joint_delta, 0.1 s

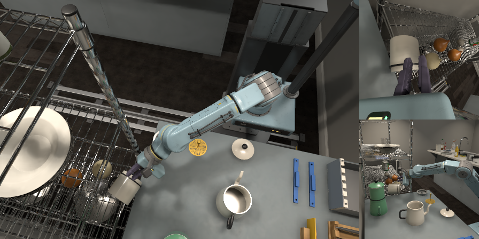R joints 17 39 -35 75 -114 -14 -89, 652 -463 141, 65 -61 -45, -20 -71 68, 13. Torso joints 302. Camera 799 -265 918, -44 -10 -89, -23 97 0

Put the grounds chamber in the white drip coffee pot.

R481484472550513480570500
